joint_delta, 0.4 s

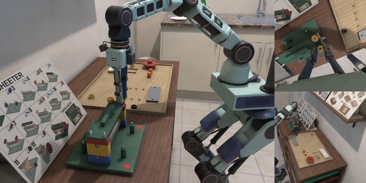R joints 2 49 50 64 -36 82 -109, 589 239 155, 1 0 -100, -48 -88 0, 24. Torso joints 240. Base. Camera 607 1027 548, -9 -90 -44, -99 10 -1

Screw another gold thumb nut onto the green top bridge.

R460470402501575474972488 B500500500
